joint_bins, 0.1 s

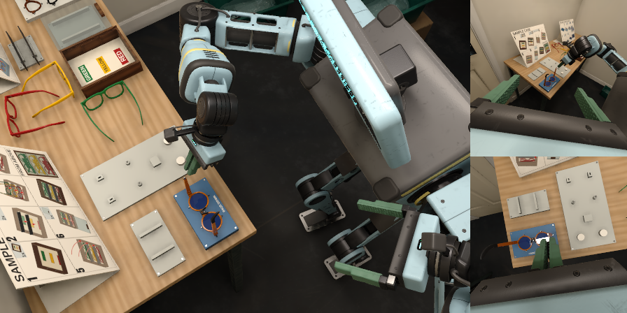R joints 125 38 -75 119 -105 96 70, 517 -136 159, 42 5 -91, 13 -99 1, 5. L joints 108 54 0 138 107 -94 32, 337 212 398, 59 -68 -42, -77 -63 -6, 110. Torso joints 321. Base. Camera 592 323 1122, -17 -41 -90, -90 43 -2

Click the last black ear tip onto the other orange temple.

128 127 128 126 127 127 127 1 128 128 128 128 128 128 128 255 128 128 128 128
